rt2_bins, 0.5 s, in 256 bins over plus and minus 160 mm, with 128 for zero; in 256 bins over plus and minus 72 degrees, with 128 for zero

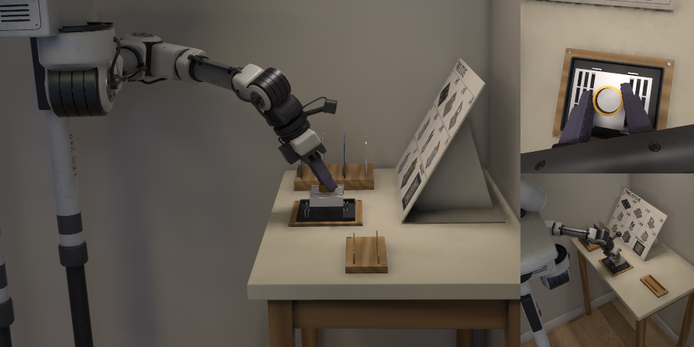R 634 244 67, 44 22 -87, 45 -89 0, 32. Base. Camera 893 -1410 495, -23 95 -24, 97 22 -5

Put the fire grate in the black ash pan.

0 126 129 119 128 128 128 205 128 128 128
